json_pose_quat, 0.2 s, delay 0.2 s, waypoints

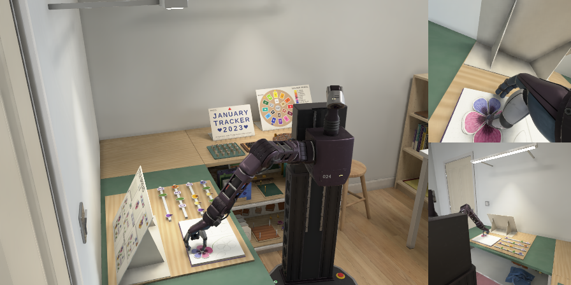R 331 -625 839, 25 -7 -97, -23 -97 2, 44, tips 12 10 105, 20 66 106, 5 67 105, -9 34 52, -18 33 47. Base. Camera 1602 -649 1819, -92 8 -39, 10 99 -3
{"arm": {"position": [0.331, -0.625, 0.839], "rotation": [0.022, 0.985, -0.112, 0.128], "gripper": 0.044, "thumb": [0.012, 0.010, 0.105], "index": [0.020, 0.066, 0.106], "middle": [0.005, 0.067, 0.105], "ring": [-0.009, 0.034, 0.052], "little": [-0.018, 0.033, 0.047]}, "base": [0.000, 0.000, 0.000]}

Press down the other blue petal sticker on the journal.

{"arm": {"position": [0.331, -0.625, 0.845], "ring": [-0.008, 0.034, 0.053], "little": [-0.018, 0.033, 0.048]}}
